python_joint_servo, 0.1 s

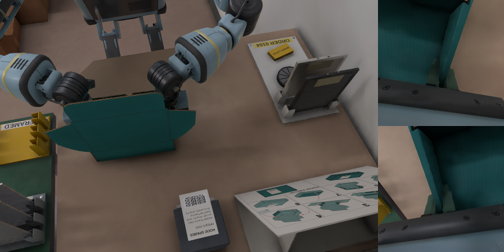R joints 111 33 -89 93 82 -87 64, 546 -160 32, 1 0 -100, 7 100 0, 8. L joints 112 19 -89 82 82 -87 59, 561 75 34, 0 0 -100, 6 100 0, 8. Torso joints 358. Base. Camera 1021 28 799, -48 11 -87, 23 97 0
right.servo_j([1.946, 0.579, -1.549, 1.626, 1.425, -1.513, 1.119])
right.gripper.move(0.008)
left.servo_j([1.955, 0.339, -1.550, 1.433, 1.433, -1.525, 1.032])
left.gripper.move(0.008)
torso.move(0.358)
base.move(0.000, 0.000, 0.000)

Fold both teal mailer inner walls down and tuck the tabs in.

right.servo_j([1.942, 0.582, -1.548, 1.629, 1.423, -1.506, 1.126])
right.gripper.move(0.000)
left.servo_j([1.951, 0.335, -1.555, 1.432, 1.430, -1.525, 1.038])
left.gripper.move(0.000)
base.move(0.007, -0.004, -0.005)
